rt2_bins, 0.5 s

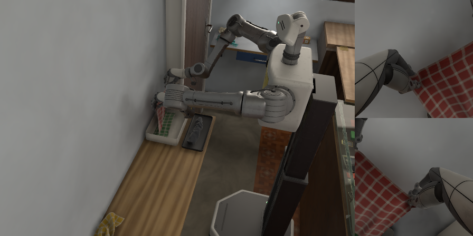R 686 -289 246, 50 0 -86, 86 14 50, 0, tips 18 46 135, 28 53 135, 6 52 136, -12 52 132. L 686 -87 233, 50 -6 -87, -87 0 -50, 0, tips 17 -43 135, 21 -55 136, 7 -52 135, -11 -51 131. Base. Camera 178 1222 1371, 21 -72 -66, -96 -29 1

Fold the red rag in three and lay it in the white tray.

0 109 128 108 127 128 131 255 128 128 128 128 128 128 128 128 128 128 128 128 107 128 107 128 128 128 254 128 128 128 128 128 128 128 128 128 128 128 128 128 128 128
